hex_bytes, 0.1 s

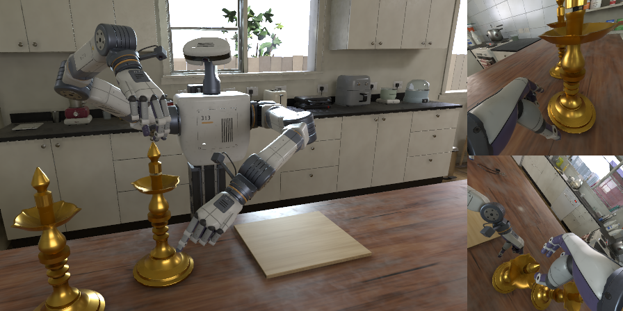R -180 154 707, 0 100 0, 68 0 -73, 44, tips 15 18 125, 23 76 125, 6 76 125, -10 40 66, -22 39 60. L -102 414 693, -50 86 10, 45 16 88, 64, tips 15 8 124, 15 -100 126, 7 -43 74, -10 -40 66, -21 -39 60. Base. Camera 505, 0 29 96, 100 2 0

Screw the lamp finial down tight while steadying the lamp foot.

8008008008008008008A88008008008008008008008008008008008008008008008247F388780F896753552800800800800800800800800800800800800800800800800800800
